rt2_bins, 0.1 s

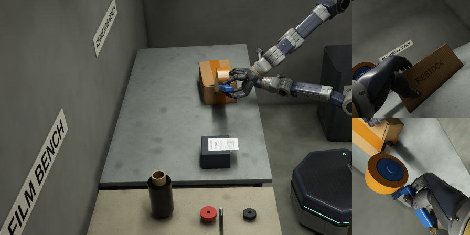R 660 158 195, 99 0 -11, -11 -8 -99, 13, tips 23 34 123, 19 66 127, 5 58 126, -12 54 120, -27 54 109. L 571 -75 81, 71 -41 -57, -49 28 -82, 76, tips 15 -1 124, 21 -92 125, 4 -92 125, -13 -93 121, -27 -95 107. Base. Camera 890 1716 1113, -1 -83 -56, -100 6 -8

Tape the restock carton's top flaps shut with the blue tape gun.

0 128 129 129 119 129 130 255 128 128 128 128 128 128 128 128 128 128 127 128 128 128 128 128 128 128 128 128 128 93 128 128 128 128 128 128 128 128 128 128 128 128 128 128 128 128 128 128
